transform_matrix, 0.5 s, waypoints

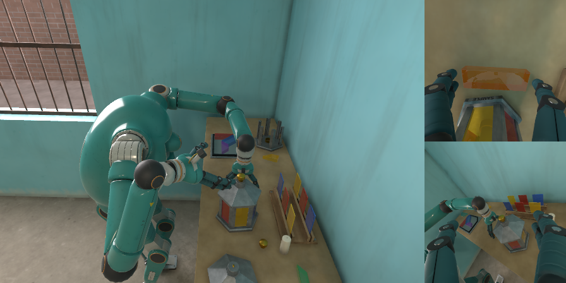R 344 -323 1157, 67 66 -34, 52 -75 -41, 126, tips 0 -75 146, 12 74 147, -12 74 147. L 458 -86 851, -2 -2 -100, 100 -7 -2, 126, tips 0 75 145, 12 -74 147, -12 -74 146. Base. Camera 332 -951 1627, 0 85 -53, 100 1 2
right matrix: 0.525 0.522 0.672 0.344 -0.097 -0.748 0.656 -0.323 0.846 -0.409 -0.342 1.157; gripper: 0.126; thumb: 0.000 -0.075 0.146; index: 0.012 0.074 0.147; middle: -0.012 0.074 0.147
left matrix: 0.070 0.997 -0.018 0.458 0.997 -0.070 -0.017 -0.086 -0.019 -0.016 -1.000 0.851; gripper: 0.126; thumb: 0.000 0.075 0.145; index: 0.012 -0.074 0.147; middle: -0.012 -0.074 0.146
base: 0.000 0.000 0.000

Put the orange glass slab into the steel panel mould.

right matrix: 0.525 0.522 0.673 0.344 -0.096 -0.748 0.656 -0.323 0.846 -0.409 -0.342 1.157
left matrix: 0.070 0.997 -0.017 0.458 0.997 -0.071 -0.018 -0.086 -0.019 -0.016 -1.000 0.847; gripper: 0.113; thumb: 0.000 0.066 0.145; index: 0.012 -0.066 0.147; middle: -0.012 -0.064 0.147
